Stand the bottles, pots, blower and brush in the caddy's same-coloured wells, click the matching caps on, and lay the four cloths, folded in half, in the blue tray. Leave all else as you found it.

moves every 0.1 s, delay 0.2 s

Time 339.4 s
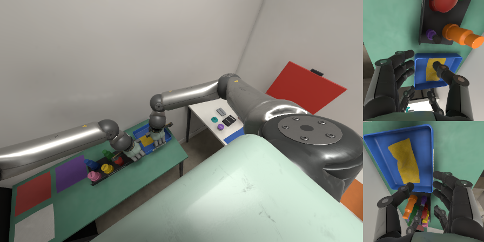C555 R460673339479597511556521420040t500470645i523528647m500528647r477528647e546583349 L435673321496597523440479578039t500529645i523472647m500473647r477472647e389569265

B477554499
B479550500
B483542500
B486534500
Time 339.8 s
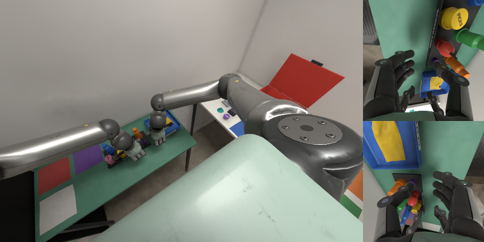C555 R461673340479597511556521420040t500470645i523528647m500528647r477528647e547583350 L436673322496597523440479578039t500529645i523472647m500473647r477472647e390570266

B491523500
B496510500
hold
hold
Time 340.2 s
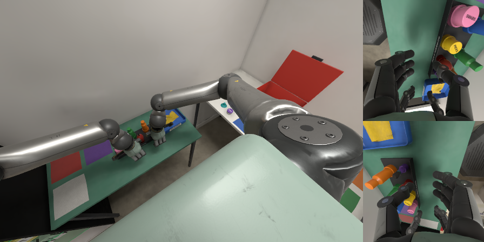C555 R461673341480597511556521420040t500470645i523528647m500528647r477528647e546583349 L436673323496597523440479578039t500529645i523472647m500473647r477472647e389570265

hold
hold
hold
hold
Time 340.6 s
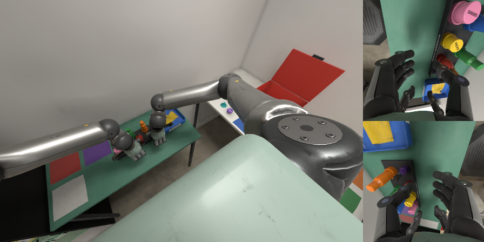C555 R460673339479597511556521420040t500470645i523528647m500528647r477528647e544583346 L436673321495597523441479578039t500529645i523472647m500473647r477472647e387569262

hold
hold
R503502494502500501500t500499500i500501500m500501500r500501500 L495500497t500498500i500501500m500501500r500501500
R505504487504501503500t500497500i500503500m500503500r500503500 L488500494500500501500t500495500i500505500m500505500r500505500
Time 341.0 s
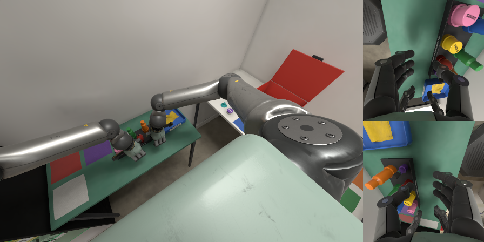C555 R461673340479597511556521420040t500470645i523528647m500528647r477528647e545583347 L436673322496597523440479578039t500529645i523472647m500473647r477472647e388570263

R507506480506502505500 L480499490501501502500t500491500i500508500m500508500r500508500
R509507476508502506500 L474499487501501502500t500489500i500511500m500511500r500511500
R510508475509502506500 L466501484500501503500t500494500i500505500m500505500r500505500
R509508475509503506500m500501500 L460502482500502503500t500494500i500506500m500505500r500505500
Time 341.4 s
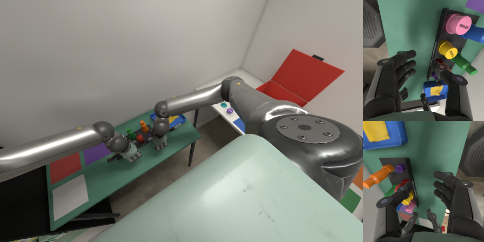C555 R462675335476596516554527420043t500469645i523530647m500530647r477530647e548585346 L431673320494597523441478578032t500526645i523476647m500476647r477476647e385569260

R510509474509503506500 L455502483501502503500t500497499i500502499m500502499r500501499
R510509474509502506500 L454502486501502504500t500494498i500504499m500504499r500504499e481492475
R509509474509502506500 L453504492501501504500t500499500i500502500m500502500r500503500e486493480
R509509475508502506500 L454505501501501503500t500496499i500502500m500502500r500502500e491497485
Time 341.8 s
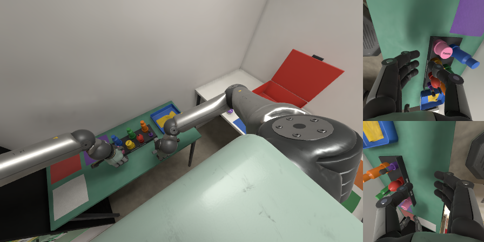C555 R467679323467589531547544424046t500468645i523531647m500531647r477531647e553592343 L411674313490596524445474579017t500518645i523484646m500483646r477483646e376567250

R508509478507502506500e469484510 L454508510501501503500t500501501i500500501m500500501r500499501e495500492
R506510483507502505500e453483509 L455509517501500502500r500501500e500502500
R506512485506501504500e447488504 L456510522502500502500e504504505
R505512487505501503500e452493498 L458509524502501503500r500501500
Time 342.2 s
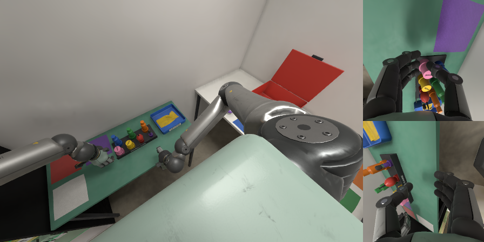C555 R470683314462582543541556428046t500468645i523531647m500531647r477531647e548590344 L391677315486596526447471580013t500515644i523485647m500485647r477484647e371565243

R505512488504501502500 L461508523
R504513489504501502500 L465507520501500502500
R504513489504501501500e469506488 L472508516502500502500
R503510491503500501500 L479510513
